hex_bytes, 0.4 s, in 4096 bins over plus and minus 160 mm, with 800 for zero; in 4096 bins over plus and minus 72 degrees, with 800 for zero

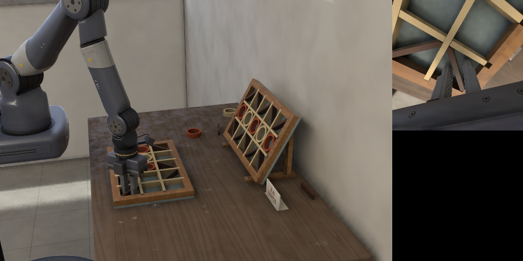R -212 732 1219, 0 100 0, 87 0 -49, 20. Base. Camera 755, -1 41 91, 100 2 0

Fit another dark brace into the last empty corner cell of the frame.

8007FB77F800800800D19800800800
